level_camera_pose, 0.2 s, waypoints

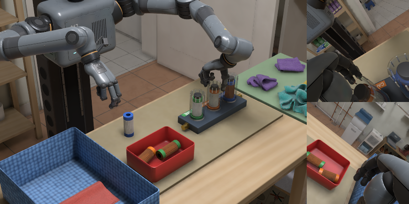R -157 913 1441, 0 100 0, 65 0 -76, 48, tips 17 14 123, 26 79 125, 6 79 125, -13 40 67. L 229 1010 1697, 0 100 0, 79 0 -61, 54, tips 17 -8 124, 26 -79 125, 6 -78 125, -14 -43 56. Base. Camera 1990, 0 54 84, 100 1 0
R461728610500600500565500424048t500500500i500500500m500500500r500500500 L557752674500600500579500439054t500500500i500500500m500500500r500500500 B500500500

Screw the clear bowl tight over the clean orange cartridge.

Ri500501500r500500499 L557752674500600500589500455056t500501500i500498500m500499500
